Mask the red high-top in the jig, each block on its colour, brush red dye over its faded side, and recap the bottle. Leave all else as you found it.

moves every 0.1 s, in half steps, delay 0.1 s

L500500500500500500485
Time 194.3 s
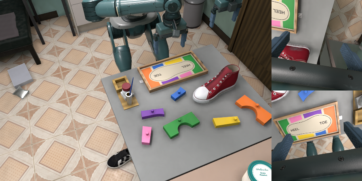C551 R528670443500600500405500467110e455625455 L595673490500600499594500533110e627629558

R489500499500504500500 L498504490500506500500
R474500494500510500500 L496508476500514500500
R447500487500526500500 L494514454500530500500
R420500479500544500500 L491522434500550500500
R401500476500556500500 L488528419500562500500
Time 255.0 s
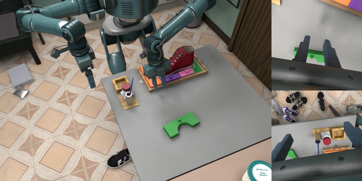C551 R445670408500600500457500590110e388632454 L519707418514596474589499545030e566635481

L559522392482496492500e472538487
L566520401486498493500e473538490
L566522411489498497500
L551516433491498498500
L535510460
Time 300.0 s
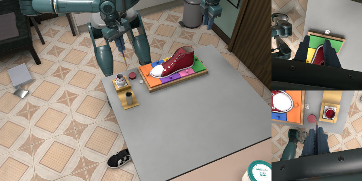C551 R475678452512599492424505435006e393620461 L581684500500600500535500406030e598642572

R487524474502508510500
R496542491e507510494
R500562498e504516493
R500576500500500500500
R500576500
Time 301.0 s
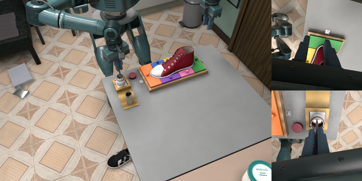C551 R471697444503600496419500441006e397627458 L581684500500600500535500406030e598642572

R501418504e500462515
R510438514499496496500
R523464527496492491500
R546484552490488484500
R567490578486482477500
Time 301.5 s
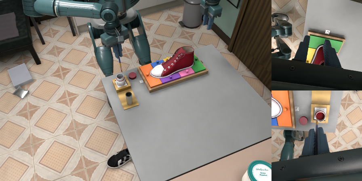C551 R473680446505600496420501440006e396620461 L581684500500600500535500406030e598642572

R580498587483478475500e532482502
R586506587481478474500e548478502
R588512585481480474500
R589518583481480476500
R594526577480480476500
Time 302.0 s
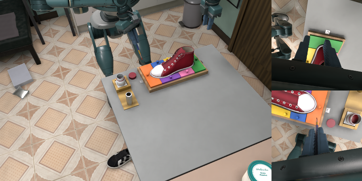C551 R495679469530594482434506425006e407615461 L581684500500600500535500406030e598642572

R597532572477480475500
R597536566475480475500
R599540557473480476500
R600548545471480474500
R600554534468482473500
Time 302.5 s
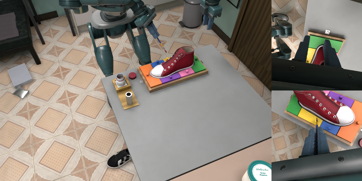C551 R521688488553579471451501413006e435616464 L581684500500600500535500406030e598642572

R582548520474486478500
R560538509479488483500
R531520498487494491500
R512508497
hold
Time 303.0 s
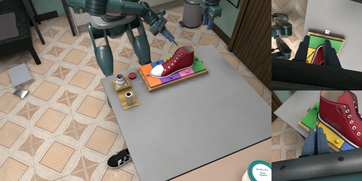C551 R539699494570562464461490408006e455627468 L581684500500600500535500406030e598642572

R500500498
R499500496
R501502487498500499500
R505502478
R500502477
